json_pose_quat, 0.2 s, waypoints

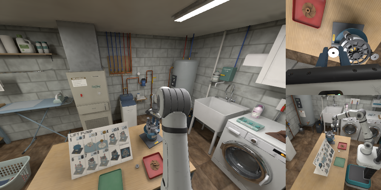R 575 -172 257, 0 1 -100, 91 40 0, 25. Base. Camera 12 121 780, 87 -29 -39, -32 -95 0
{"arm": {"position": [0.575, -0.172, 0.257], "rotation": [0.003, -0.545, -0.838, -0.003], "gripper": 0.025}, "base": [0.000, 0.000, 0.000]}

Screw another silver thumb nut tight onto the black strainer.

{"arm": {"position": [0.616, -0.215, 0.257], "rotation": [-0.001, -0.408, -0.913, -0.004], "gripper": 0.000}, "base": [0.000, 0.000, -0.001]}
